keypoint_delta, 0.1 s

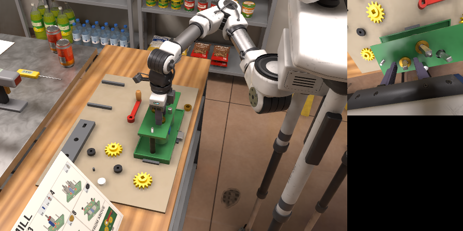R -23 785 837, 0 100 0, 22 0 98, 44. Base. Camera 938, 2 68 73, 100 -3 0

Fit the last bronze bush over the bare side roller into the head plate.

R501469503499500500502500499
